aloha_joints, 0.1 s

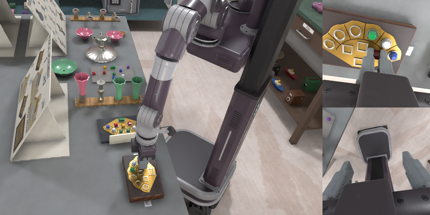R joints -23 7 15 120 0 38 23, 342 -68 334, 0 0 -100, 0 -100 0, 94. L joints 96 55 34 71 0 20 -50, 20 606 51, 0 0 -100, 71 -70 0, 12. Torso joints 784. Base. Camera -296 1208 906, 32 -68 -66, -84 -52 13
[1.668, 0.955, 0.594, 1.234, 0.001, 0.352, -0.879, 0.13, -0.398, 0.127, 0.255, 2.093, 0.001, 0.667, 0.397, 1.00, 0.784, 0.000, 0.000, 0.000]

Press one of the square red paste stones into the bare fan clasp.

[1.667, 0.952, 0.593, 1.236, 0.001, 0.356, -0.878, 0.29, -0.398, 0.128, 0.256, 2.093, 0.001, 0.665, 0.397, 1.00, 0.784, 0.000, 0.000, 0.000]
